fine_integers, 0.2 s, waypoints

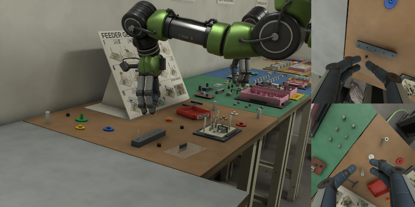R 404 -287 118, -1 0 -100, -71 71 0, 31, tips 0 -25 146, 12 23 147, -12 23 146. L 459 234 100, -20 18 -96, 15 -97 -21, 10, tips 0 14 145, 12 -13 147, -12 -13 147. Base. Camera -87 1169 391, 48 -84 -25, -86 -51 9
40389,-28694,11808,12008,-28938,-26,3087,0,-2495,14555,1151,2321,14676,-1152,2285,14632,45879,23391,9996,-29202,-2496,2786,979,0,1378,14548,1151,-1319,14663,-1151,-1304,14665,0,0,0

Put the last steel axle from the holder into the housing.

40393,-28709,11782,12007,-28937,-27,3107,0,-2510,14574,1151,2307,14680,-1151,2255,14641,47248,26709,9348,-28374,-2863,3205,997,0,1451,14603,1151,-1295,14670,-1152,-1313,14660,8,-7,0
